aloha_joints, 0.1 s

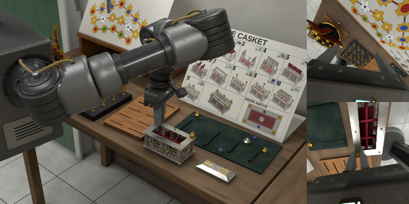R joints 107 24 -113 118 -69 6 72, 459 -168 74, 0 0 -100, -94 -34 0, 14. L joints 143 27 -143 96 -62 43 -173, 536 318 287, 0 0 -100, 64 -77 0, 110. Torso joints 621. Base. Camera -223 -975 788, 54 66 -52, 78 -63 1
[2.498, 0.463, -2.498, 1.668, -1.088, 0.757, -3.013, 1.00, 1.870, 0.413, -1.975, 2.053, -1.196, 0.111, 1.262, 0.12, 0.621, 0.000, 0.000, 0.000]

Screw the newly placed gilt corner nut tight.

[2.498, 0.463, -2.498, 1.669, -1.088, 0.756, -3.012, 1.00, 1.857, 0.414, -1.956, 2.054, -1.217, 0.107, 1.703, 0.00, 0.621, 0.000, 0.000, 0.000]
